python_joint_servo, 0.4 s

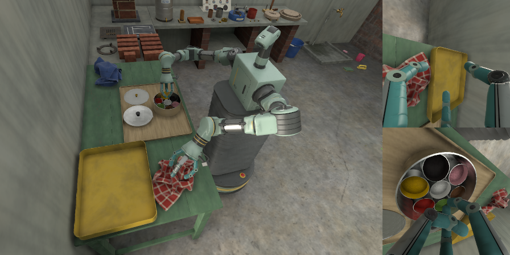R joints 56 53 -49 104 -121 102 108, 489 -231 107, 6 46 -89, 11 88 46, 17, tips 0 29 102, 9 5 147, -9 6 147. L joints -38 133 24 113 75 -62 -48, 583 420 256, 64 34 -69, 48 53 70, 80, tips 0 48 147, 42 -24 147, -42 -24 147. Torso joints 304. Base. Camera 717 820 1038, -25 -60 -76, -95 28 9
right.servo_j([0.974, 0.923, -0.856, 1.807, -2.112, 1.788, 1.887])
right.gripper.move(0.017)
right.move_thumb(0.000, 0.029, 0.102)
right.move_index(0.009, 0.005, 0.147)
right.move_middle(-0.009, 0.006, 0.147)
left.servo_j([-0.668, 2.328, 0.417, 1.977, 1.317, -1.090, -0.835])
left.gripper.move(0.080)
left.move_thumb(0.000, 0.048, 0.147)
left.move_index(0.042, -0.024, 0.147)
left.move_middle(-0.042, -0.024, 0.147)
torso.move(0.304)
base.move(0.000, 0.000, 0.000)

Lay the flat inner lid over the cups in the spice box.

right.servo_j([1.004, 0.909, -0.904, 1.810, -2.152, 1.816, 1.867])
right.gripper.move(0.016)
right.move_thumb(0.000, 0.028, 0.101)
right.move_middle(-0.008, 0.005, 0.146)
left.gripper.move(0.081)
left.move_thumb(0.000, 0.049, 0.147)
